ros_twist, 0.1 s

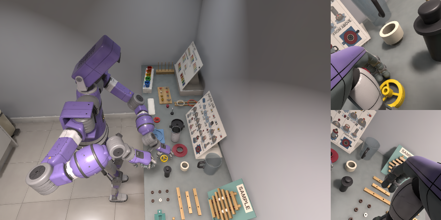R 292 -391 1192, 0 0 -100, 100 0 0, 56, tips 15 11 124, 24 82 125, 6 82 126, -10 40 66. L 427 -179 880, -1 0 -100, -100 10 1, 59, tips 15 -9 125, 24 -83 126, 6 -84 125, -10 -40 66. Base. Camera 314 -863 2070, 10 69 -72, 99 -10 4

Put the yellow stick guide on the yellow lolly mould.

right_twist: {linear: {x: 0.000, y: 0.000, z: 0.000}, angular: {x: 0.00, y: 0.00, z: 0.00}}
right_gripper: {position: 0.056}
right_thumb: {thumb_x: 0.000, thumb_y: 0.000, thumb_z: 0.000}
right_index: {index_x: 0.000, index_y: 0.000, index_z: 0.000}
right_middle: {middle_x: 0.000, middle_y: 0.000, middle_z: 0.000}
right_ring: {ring_x: 0.000, ring_y: 0.000, ring_z: 0.000}
left_twist: {linear: {x: 0.000, y: 0.000, z: 0.000}, angular: {x: 0.00, y: 0.00, z: 0.00}}
left_gripper: {position: 0.059}
left_thumb: {thumb_x: 0.000, thumb_y: 0.000, thumb_z: 0.000}
left_index: {index_x: 0.000, index_y: 0.000, index_z: 0.000}
left_middle: {middle_x: 0.000, middle_y: 0.000, middle_z: 0.000}
left_ring: {ring_x: 0.000, ring_y: 0.000, ring_z: 0.000}
cmd_vel: {linear: {x: 0.000, y: 0.000}, angular: {z: 0.00}}
